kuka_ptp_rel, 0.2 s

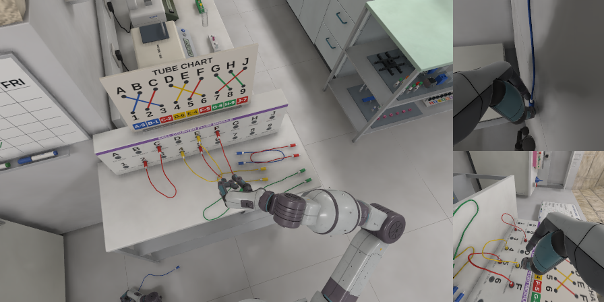R joints 169 50 -72 115 91 -59 -32, 734 -59 1103, 87 4 -50, -2 100 5, 8, tips 21 38 153, 23 78 155, 9 55 92. L joints 40 44 -33 71 146 70 -117, 488 711 17, -33 80 -51, -91 -41 -5, 8, tips 21 -38 153, 24 -78 155, 9 -55 93. Torso joints 25. Base. Camera 427 47 2002, 42 -13 -90, -29 -96 0

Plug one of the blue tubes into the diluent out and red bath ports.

L: PTP_REL {A1 0.13, A2 -0.16, A3 -0.06, A4 -0.34, A5 -0.12, A6 -0.14, A7 0.10}
L: GRIP(7.8)
